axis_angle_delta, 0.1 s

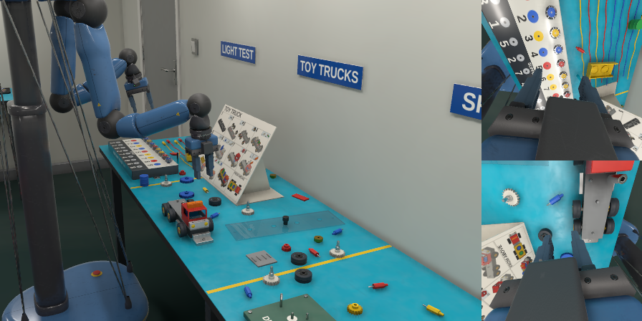R 357 -464 142, 5 1 -100, -99 -9 -6, 33. L 350 215 226, 24 0 -97, 91 -36 23, 65. Base. Camera -191 -1847 668, 42 85 -31, 90 -44 1

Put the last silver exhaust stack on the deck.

right position: 3.5 4.1 0.8; rotation: 0.24 -0.59 0.77 3.2; gripper: 4.4
left position: 0.0 0.0 0.0; rotation: -0.29 0.96 0.01 0.1
base: 0.0 0.0 0.0
